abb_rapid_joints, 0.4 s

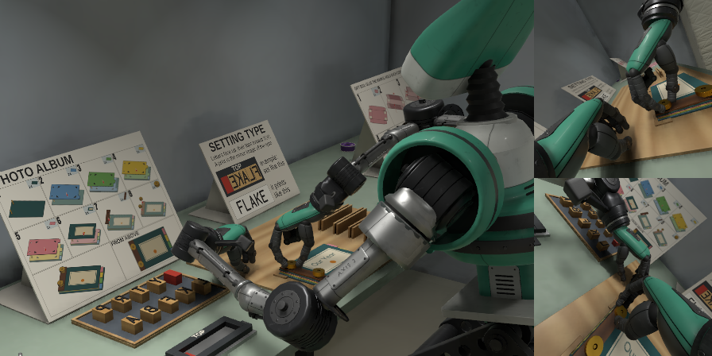R joints 94 29 -99 119 41 -73 80, 448 36 820, 1 1 -100, 94 33 2, 16, tips 14 32 124, 24 61 124, 7 65 125, -10 41 57, -22 41 51. L joints 43 31 -29 82 101 -68 -60, 540 71 806, -4 -51 -86, -25 84 -49, 12, tips 15 -34 124, 21 -61 126, 4 -61 125, -12 -61 122, -28 -64 109. Torso joints 189. Base. Camera -424 1378 1522, 55 -78 -31, -82 -57 0
T_ROB_R: MoveAbsJ [93.8,29.4,-98.9,119.3,40.7,-72.8,80.4], vmax, fine, tool0;
T_ROB_R: g_MoveTo 15.8;
T_ROB_R: Set_thumb [13.6,31.9,123.5];
T_ROB_R: Set_index [23.9,60.7,124.2];
T_ROB_R: Set_middle [6.6,64.8,125.3];
T_ROB_R: Set_ring [-9.6,41.0,56.8];
T_ROB_R: Set_little [-21.5,41.4,51.4];
T_ROB_L: MoveAbsJ [42.8,30.7,-29.2,82.1,100.8,-68.3,-60.1], vmax, fine, tool0;
T_ROB_L: g_MoveTo 11.9;
T_ROB_L: Set_thumb [15.1,-33.8,123.9];
T_ROB_L: Set_index [20.8,-60.5,125.7];
T_ROB_L: Set_middle [4.1,-60.8,125.4];
T_ROB_L: Set_ring [-12.5,-61.1,121.7];
T_ROB_L: Set_little [-27.7,-63.7,109.3];
Set_torso [188.9];
Set_base [0.0,0.0,0.0];

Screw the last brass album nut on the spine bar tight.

T_ROB_R: MoveAbsJ [92.7,26.9,-97.9,118.4,39.6,-79.1,87.2], vmax, fine, tool0;
T_ROB_R: g_MoveTo 1.0;
T_ROB_R: Set_thumb [18.2,56.8,113.6];
T_ROB_R: Set_index [21.5,51.4,121.3];
T_ROB_R: Set_middle [5.6,49.8,118.2];
T_ROB_R: Set_ring [-10.5,41.7,56.2];
T_ROB_R: Set_little [-21.1,41.2,51.5];
T_ROB_L: MoveAbsJ [42.6,30.3,-29.5,81.1,100.6,-68.3,-60.8], vmax, fine, tool0;
T_ROB_L: g_MoveTo 30.6;
T_ROB_L: Set_thumb [12.1,-14.8,126.9];
T_ROB_L: Set_index [20.8,-60.7,125.8];
T_ROB_L: Set_middle [4.1,-60.8,125.7];
T_ROB_L: Set_little [-27.7,-63.6,109.3];
